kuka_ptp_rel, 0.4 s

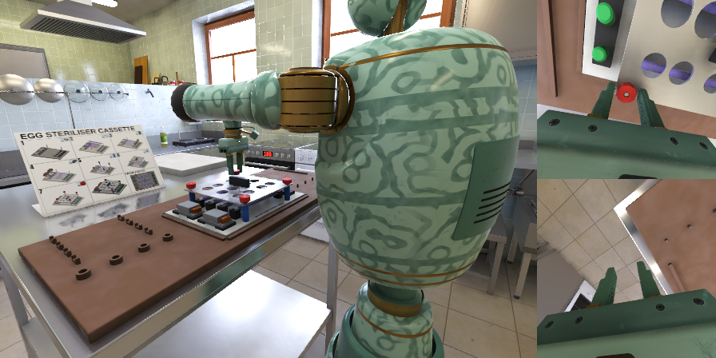R joints 113 53 -106 90 -114 105 2, 519 -336 164, 0 0 -100, 0 100 0, 34. L joints 99 27 -97 78 124 -101 105, 558 155 103, 0 0 -100, -38 92 0, 37. Torso joints 338. Base. Camera -316 561 323, 82 -51 -26, -54 -84 -3

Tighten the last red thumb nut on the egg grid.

L: PTP_REL {A1 -1.99, A2 0.33, A3 3.25, A4 0.36, A5 -1.00, A6 -2.55, A7 -16.61}
L: GRIP(0.0)
